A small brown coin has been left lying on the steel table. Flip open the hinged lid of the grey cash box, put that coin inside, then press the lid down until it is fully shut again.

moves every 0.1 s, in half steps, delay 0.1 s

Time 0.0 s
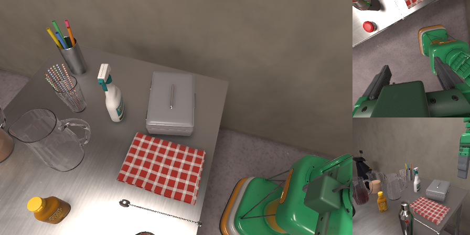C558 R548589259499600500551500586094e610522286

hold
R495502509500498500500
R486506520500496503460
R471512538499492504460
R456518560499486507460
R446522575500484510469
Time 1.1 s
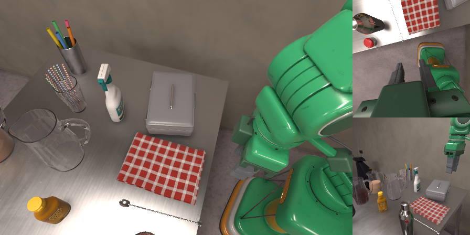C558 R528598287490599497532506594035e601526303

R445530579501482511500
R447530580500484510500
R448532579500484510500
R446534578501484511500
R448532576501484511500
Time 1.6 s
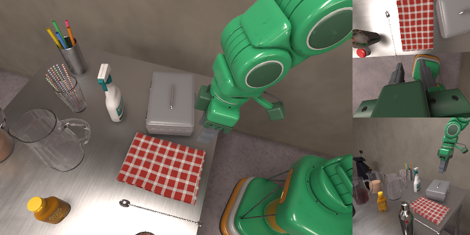C558 R514607308482598494516509598035e593533320

R450532576500484510500
R452532574500484510500
R452534574501484511500
R453534573501484511500
R456536570501484508500
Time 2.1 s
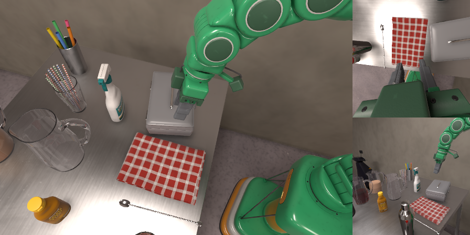C558 R500616329475596490500510600035e585542335

R456536570501486508500
R457534568500486510500
R457536568500486510500
R457538565501486508500
R457538565502486510500
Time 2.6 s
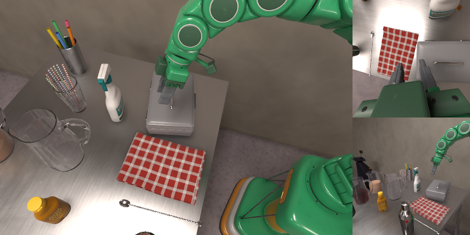C558 R489627347470594485485510598035e577553347

R456536562502486510500
R458540561501486508500
R456536562501486508500e458556517
R460536558501488508500e455556510
R464536553501488508500
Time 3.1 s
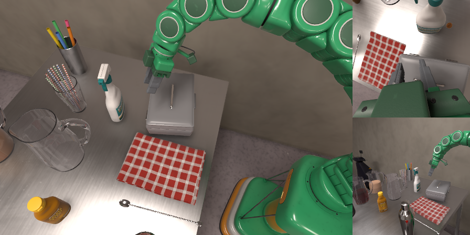C558 R478636364465592481471509595035e566566353

R464532550501488508500e454542509
R464536550502490507500e450536516
R465538549501490506500e454536524
R462538549499488507500e453540531
R464540550501488508500e457542537
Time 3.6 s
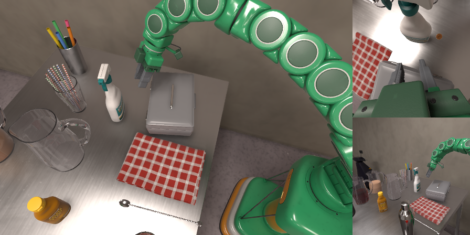C558 R468646377462589476460507591035e552578357

R462538546501488508500e460542539
R460542545499488507500e459546544
R462544543499488507500e462550546
R461542541499488507500e465552546
R461542538499490507500e467554546
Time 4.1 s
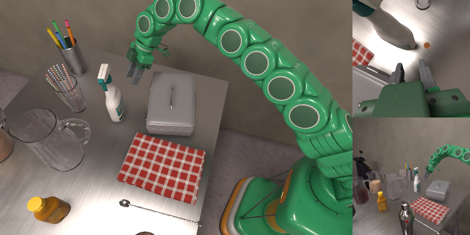C558 R457658389460587471449505586035e540591368

R461542535498490509500e470558545
R460546529499490507500e470568543
R460542524499490507500e471572538
R459540515501490508500e472576531
R462540508499490507500e477574528
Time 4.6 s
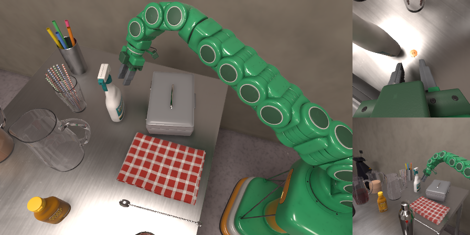C558 R446670397458585467440502580035e530609379

R472528503e485552521
R482518500499496504500e493532515
R491504498
hold
R500500500
